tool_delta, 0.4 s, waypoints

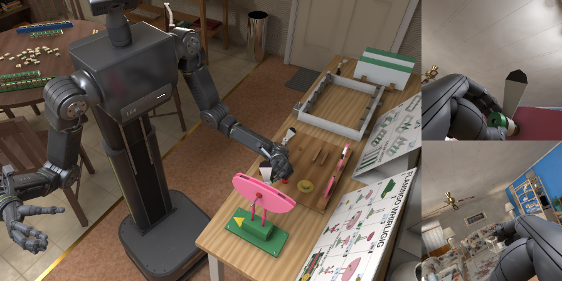R -375 597 364, 97 24 -1, 8 -35 -93, 81, tips 13 -10 103, 18 89 104, 3 90 105, -11 90 102, -24 88 86. L 152 761 606, -55 0 -83, -52 78 35, 17, tips 13 -22 104, 20 -51 105, 4 -52 106, -8 -34 49, -18 -34 44. Base. Camera 981, -3 70 71, 100 4 0

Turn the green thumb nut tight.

R500500499500500500500 L501500501501500506485t500489497i499504499m501506498r500499499l500499499 B500500500
